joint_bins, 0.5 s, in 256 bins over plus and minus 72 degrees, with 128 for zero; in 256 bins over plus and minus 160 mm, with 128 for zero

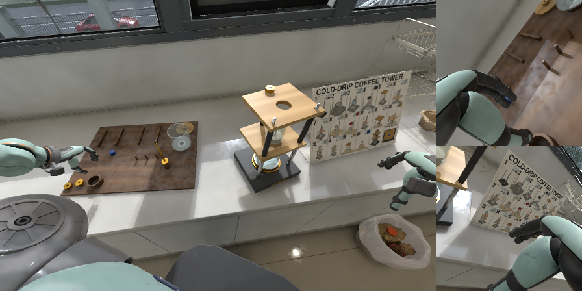R joints 64 84 -45 143 95 -99 107, 398 -226 1054, 0 0 -100, 100 0 0, 81, tips 13 -10 103, 18 89 104, 3 90 105. L joints 60 128 -113 112 55 5 48, 245 597 900, 0 -1 -100, -97 -25 0, 41, tips 13 -13 104, 20 -66 105, 5 -66 105. Torso joints 262. Base. Head 22 45. Camera 121 31 1384, 58 27 -77, 37 -93 -4

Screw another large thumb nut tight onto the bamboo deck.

128 128 128 128 128 128 128 255 128 128 128 128 128 128 128 128 128 114 107 110 90 118 178 114 129 128 128 128 128 128 128 128 128 128 128 128 128 128 128 128
